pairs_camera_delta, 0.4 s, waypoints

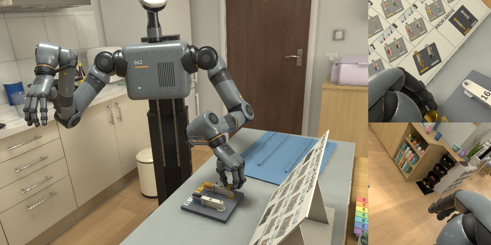R -448 -23 950, 8 94 35, -9 35 -93, 96, tips 17 -13 122, 29 106 123, 6 107 125, -18 107 121. L 153 208 951, 8 94 34, -70 -19 69, 15, tips 18 -32 123, 25 -63 124, 6 -63 124, -13 -40 64. Base. Camera 596, -7 -94 -34

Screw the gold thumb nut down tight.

R: position x=+0 y=+0 z=+0 thumb thumb_x=+0 thumb_y=+0 thumb_z=+0 | L: position x=+0 y=+0 z=+2 rotation rx=+2.2 ry=+28.3 rz=+10.9 grip=-14 thumb thumb_x=+2 thumb_y=-24 thumb_z=-9 index index_x=-1 index_y=+11 index_z=-4 middle middle_x=+0 middle_y=+14 middle_z=-6 ring ring_x=+0 ring_y=+0 ring_z=-4 | base forward=+0 left=+0 turn_left=+0.0
